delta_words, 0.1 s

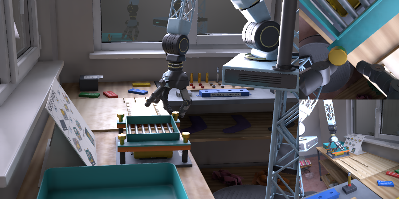R 108 508 1602, 1 100 0, -76 1 64, 31, tips 0 -32 176, 30 124 157, 0 23 177, -30 124 157. Base. Camera 627, 0 28 96, 100 0 0

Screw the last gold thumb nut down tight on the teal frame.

R left 15 up 1 near 21 tipaway 0 open 1t500503499i500499500m500504502 B500500500
